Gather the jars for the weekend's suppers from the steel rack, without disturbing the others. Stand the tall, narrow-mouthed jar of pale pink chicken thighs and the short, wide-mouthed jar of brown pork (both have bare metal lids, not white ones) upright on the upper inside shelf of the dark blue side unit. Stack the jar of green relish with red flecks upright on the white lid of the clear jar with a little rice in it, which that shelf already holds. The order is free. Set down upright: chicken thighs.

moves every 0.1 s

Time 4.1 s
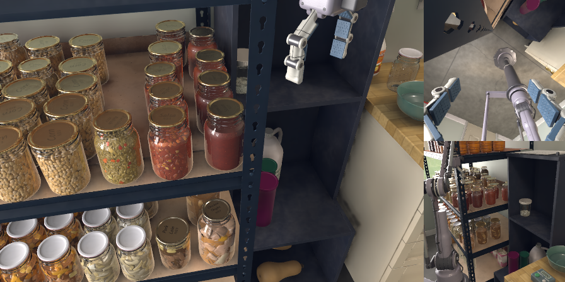C538 R542563377500600499573500569106

R500500500500500500472
R499503499501501501500
R499508498502502502500
R498515495505504504500
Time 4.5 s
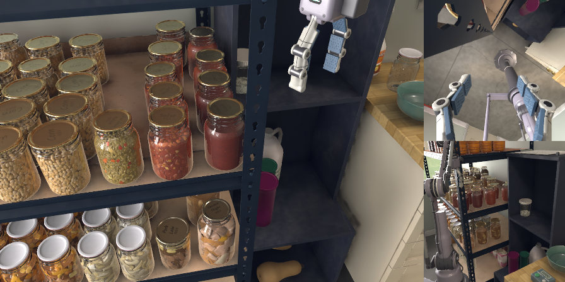C538 R542566376498600502574500567078

R495522493507506506500
R491529492509509507500
R488534492510510508500
R485538492511511508500
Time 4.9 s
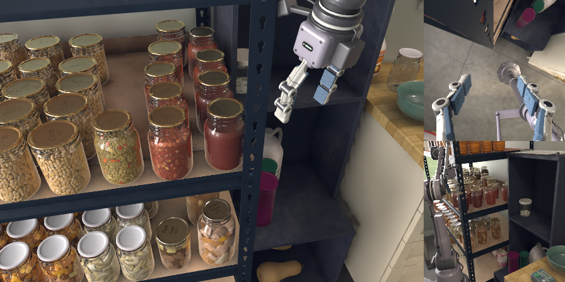C538 R538580373489598517583500556078

R483541492511512508500
R481541492511512507500
R480541492512512507500
R478542492512512506500
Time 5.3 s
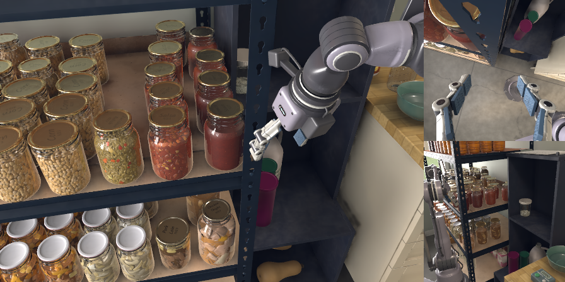C538 R529599369484591538592500540078

R478542492512512505500
R478541493512512504500
R478542493512512504500
R478542494512512504500
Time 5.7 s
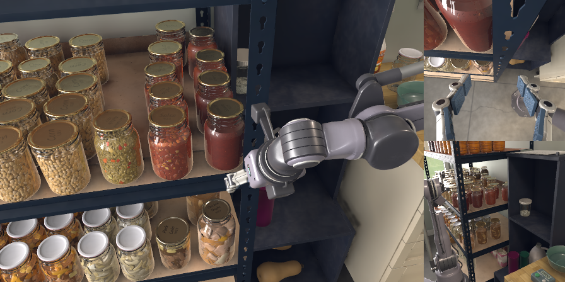C538 R520618366487581557598500522078

R477541495512512503500
R477539497512513502500
R478538499512513501500
R478535502512512500500
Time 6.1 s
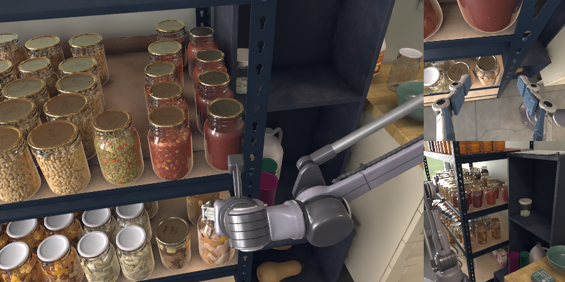C538 R510635366498568573600500502078

R477532506512513500500
R477529511512513500500
R478526515511513499500
R481522518510513498500
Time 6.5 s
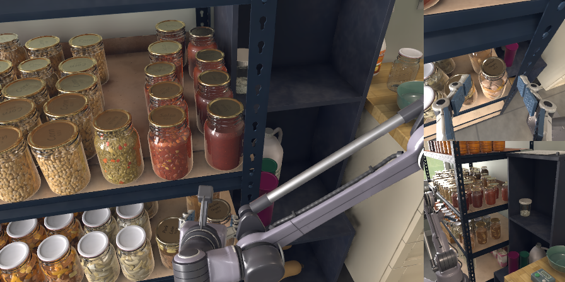C538 R500647371515553583598500482078

R484518519509511498500
R487514517507508498500
R491509512505505499500
R495505507503503500500
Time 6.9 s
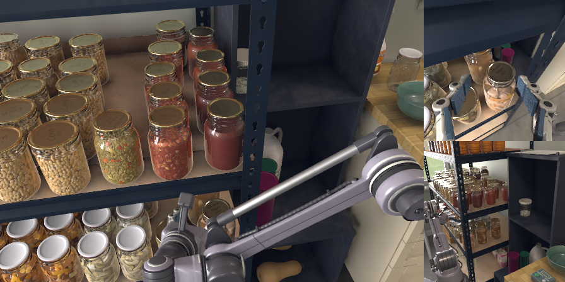C538 R496653378526544586596500471078

hold
hold
R500500500500500500500
R502502503500501500500
R505505507500503500500
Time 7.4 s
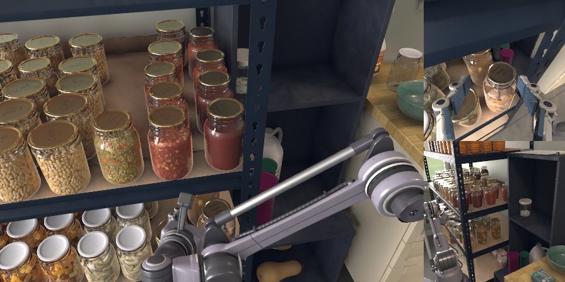C538 R496654379528544585595500469078

R509509510500504500500
R511512512499505500500
R510513512498505501500
R508512510497505501500
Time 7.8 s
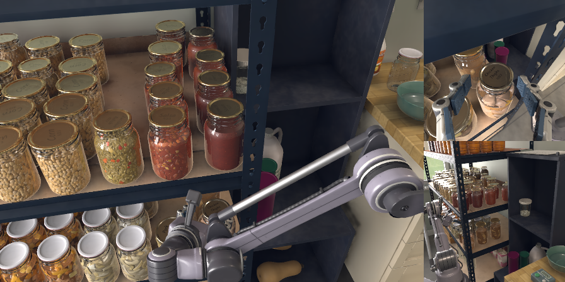C538 R501659384534546582592500462078

R506512510498504500500
R505511511500502500500
R504509510501501500500
R503506509502501499500
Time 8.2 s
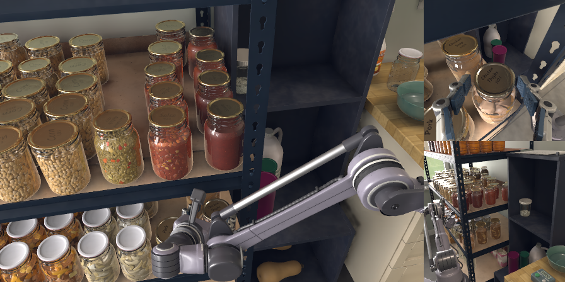C538 R503663388536546581591500459078

R503504507
R502503505501500499500
R501502503
hold
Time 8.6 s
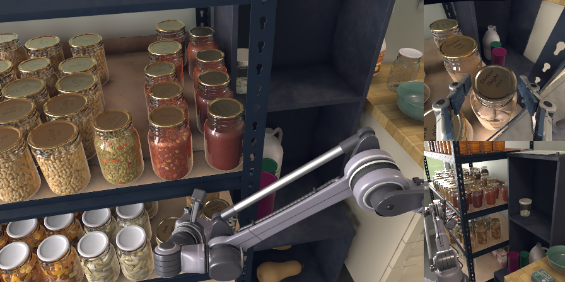C538 R504664390537544582591500459078

hold
R500500500500500500460
R500500500500500500460
R500500500500500500460
R500500500500500500460
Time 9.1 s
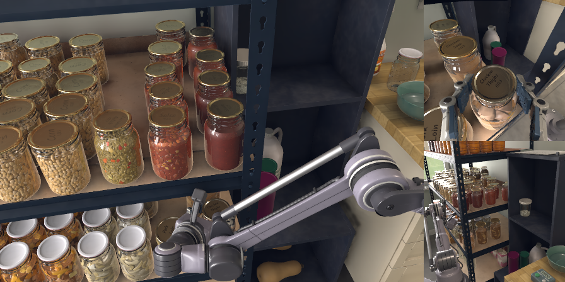C538 R504664390537544582591500459067

R500500500500500500490
R500499500500500500490
R499497499500500500490
R498495499
R497493499
R497493500
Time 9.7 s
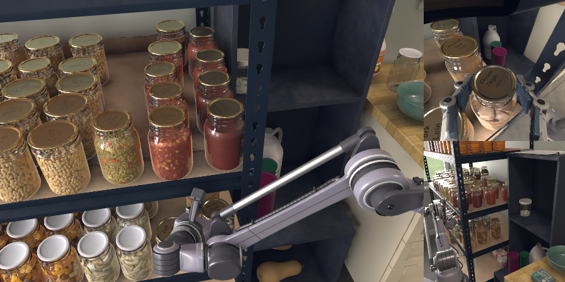C538 R503664390537545581591500459067

R497494499
R498494499501500500500
hold
hold
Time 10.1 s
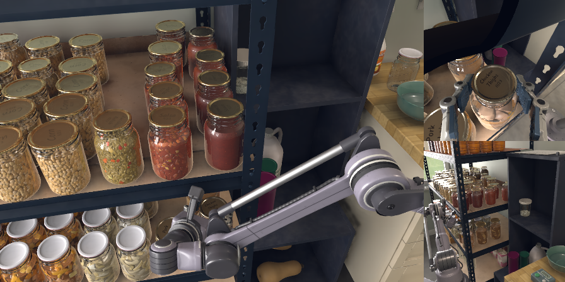C538 R502662390537544582591500459067

hold
R500495492501499500500
R499493484501497500500
R499490473500494500500
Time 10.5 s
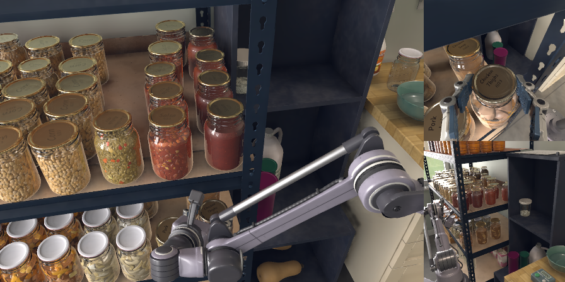C538 R502661385534544583592500462067

R499487465500493500500
R503484459501491499500
R508481459501490499500
R516480466500492500500
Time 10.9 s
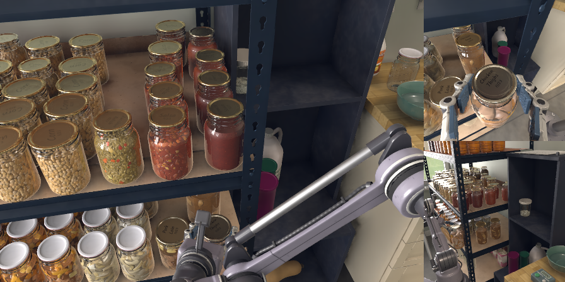C538 R504654368522544587597500475067

R523480476500494500500
R532480486501495499500
R540479494501496499500
R546479503501498500500
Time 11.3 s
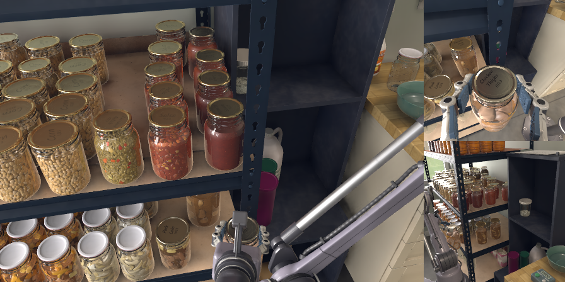C538 R519646363516544588599500483067

R548480509
R548480514
R546480518
R544479523500500500500
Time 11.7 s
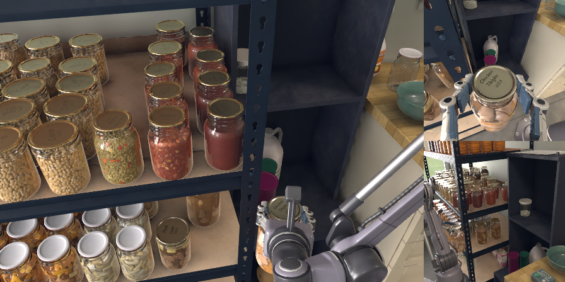C538 R541637370515544588599500483067

R540478527501499500500
R536477532501498500500
R532477537501497499500
R527477540501496499500
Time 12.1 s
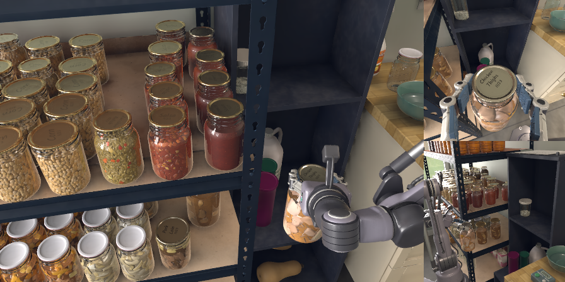C538 R556628385512544589599500487067

R523476541501496500500
R521476544501496500500
R519477545501496500500
R517477546502496500500
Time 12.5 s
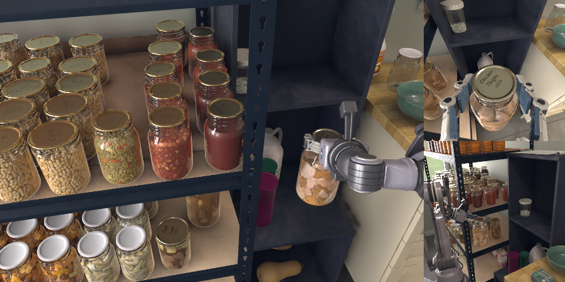C538 R566619405506545589600500493067

R516477547502495500500
R514478547501495500500
R513478547501496500500
R513478549501496500500
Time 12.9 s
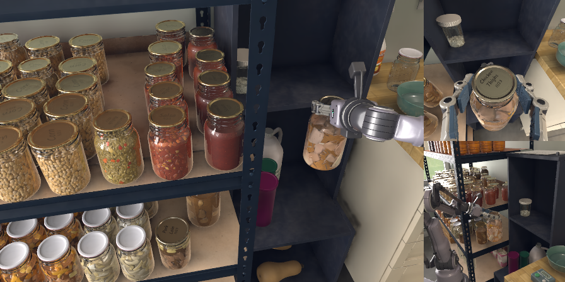C538 R573611426501545590600500499067

R512479549501496500500
R511480549501496500500
R511480550501496500500
R511481551501495500500
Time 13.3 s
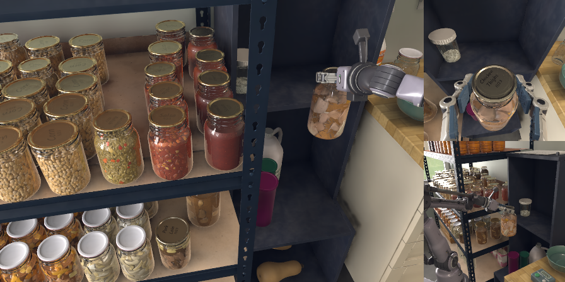C538 R579604448495545589600500506067

R511483551501495500500
R511485551502496500500
R510486552501496500500
R510489553501495500500
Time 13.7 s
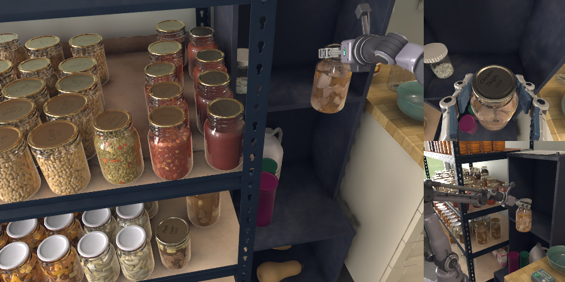C538 R584599470489545589599500512067

R511493553501495500500
R511499553501496500500
R510503552501496501500
R509508547501496501500
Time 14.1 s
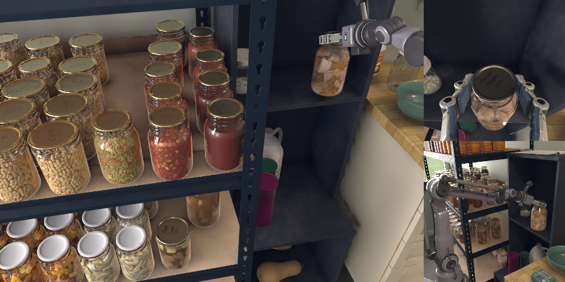C538 R590600493483544588598500519067

R508510539501497500500
R506509529501498500500
R504506518501498501500
R501504509
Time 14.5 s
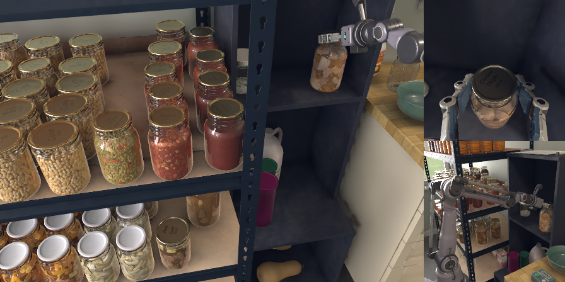C538 R592605504480544588597500523067

R499504503
R499503500500500500500
R500502499
hold
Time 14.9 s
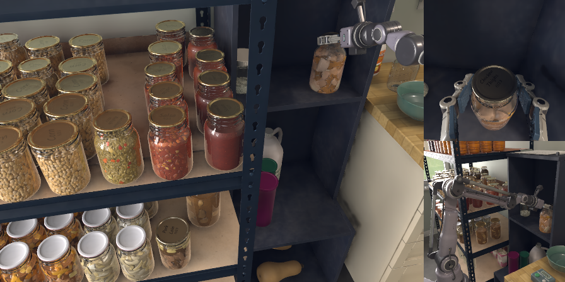C538 R592606504479544588597501523067

hold
R500498500
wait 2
R500498500501500500500
R500498499
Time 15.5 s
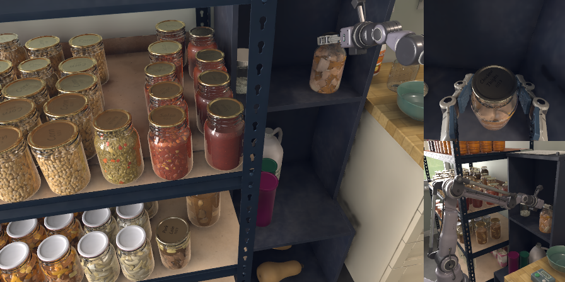C538 R592606504479544588597500523067

R500498499500500500500
hold
hold
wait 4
R500500500500500500514
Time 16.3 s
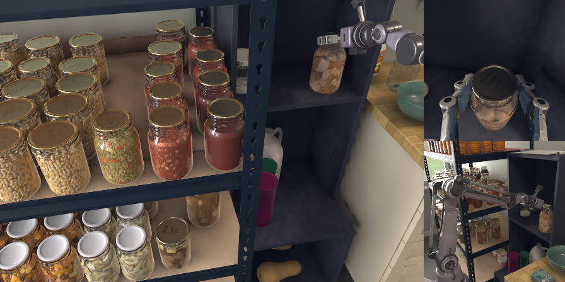C538 R592606504479544587597501523067

hold
hold
hold
R500501499
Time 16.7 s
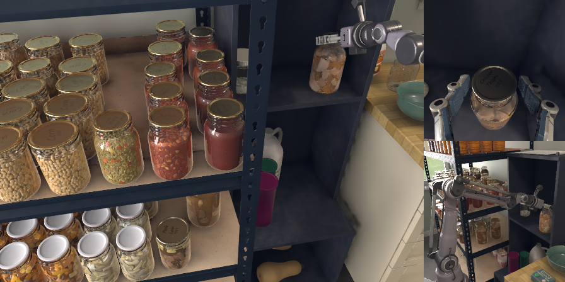C538 R592606504479544587597501523081

R500503493
R500505486
R500506475500499499500
R499506464499498499500
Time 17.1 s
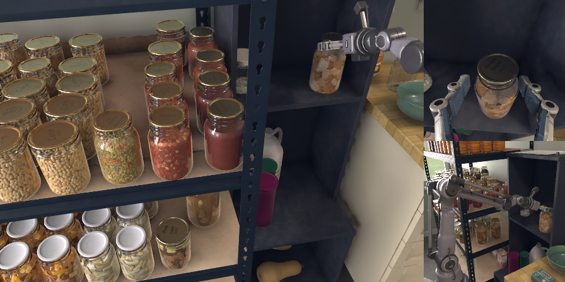C538 R592608495479544587597500524081

R497507456499497500500
R494509450499497500500
R491511449498497499500
R488511449498496499519
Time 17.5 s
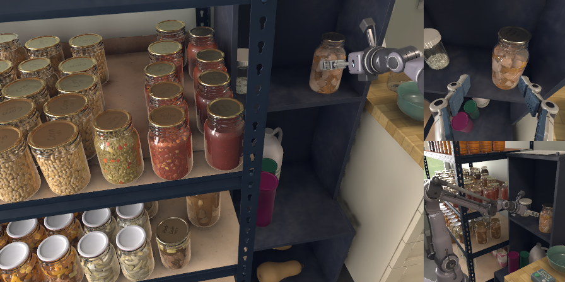C538 R589612473475546585596500528082

R486512450498496500500
R484512450498496500500
R482512450499495500500
R482513451499495500500
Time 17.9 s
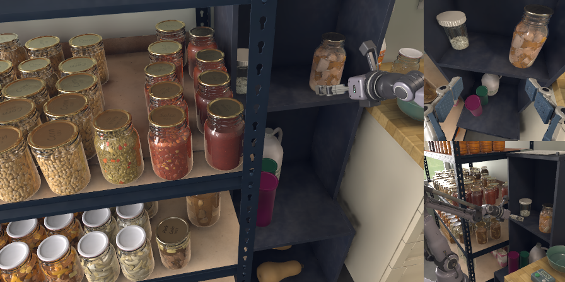C538 R582617451470547583594500534100

R481513451498495500500
R480513451498495500500
R479514452499495499500
R478514452499495499500
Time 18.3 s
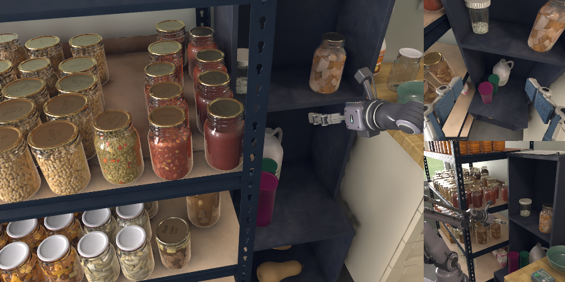C538 R573623430465549580591499540100

R477514452498495500500
R477514453498495500500
R475514453499495500500
R474515453499495500500
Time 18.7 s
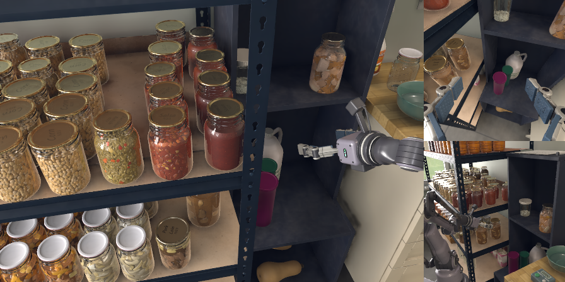C538 R563629409460550577589500547100

R472515455498495500500
R471516456498495500500
R469517457499495499500
R467517458499496499500
